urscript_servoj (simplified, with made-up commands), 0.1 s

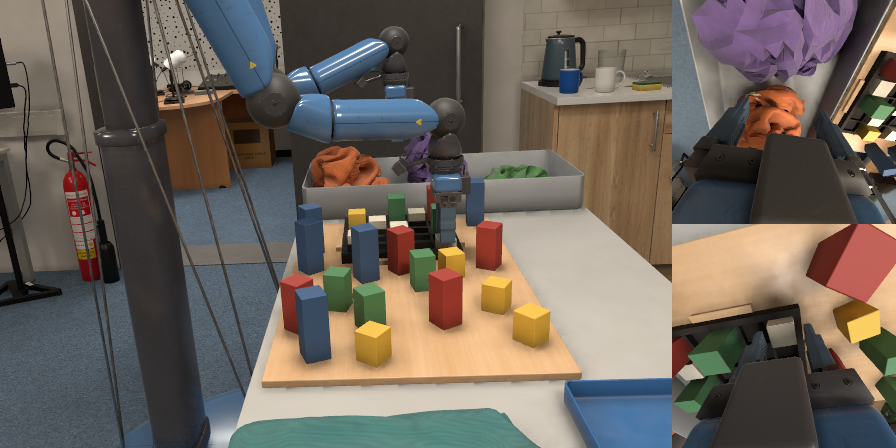R joints -10 17 70 0 -86 11, 527 -134 62, 0 0 -100, 0 -100 0, 55. L joints 10 6 107 0 -112 -10, 454 282 185, 0 0 -100, 0 -100 0, 94. Torso joints 815. Base. Camera 382 -1309 480, -6 95 -32, 100 4 -6
right: servoj([-0.1820, 0.2890, 1.2206, -0.0023, -1.5078, 0.1852])
right: rq_move(107)
left: servoj([0.1746, 0.0967, 1.8659, -0.0002, -1.9628, -0.1747])
left: rq_move(0)
set_torso([0.815])
set_base([0.000, 0.000, 0.0000])

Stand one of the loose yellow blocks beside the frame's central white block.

right: servoj([-0.1310, 0.2812, 1.3438, -0.0018, -1.6233, 0.1874])
left: servoj([0.1732, 0.0973, 1.8650, -0.0007, -1.9627, -0.1735])
set_base([0.000, 0.000, 0.0001])
